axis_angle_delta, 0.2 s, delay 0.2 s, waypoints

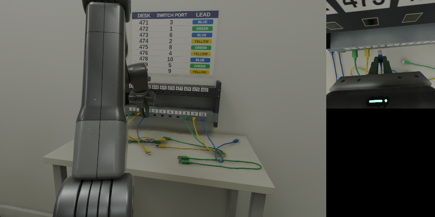R 596 290 908, 45 16 -88, 34 -94 0, 12. Base. Camera -145 -244 1144, 84 50 -22, 51 -86 3

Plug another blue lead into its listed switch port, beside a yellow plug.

position: 0.6 0.3 0.0; rotation: -0.48 0.26 0.84 0.1; gripper: 0.0
base: 0.0 -0.1 0.0
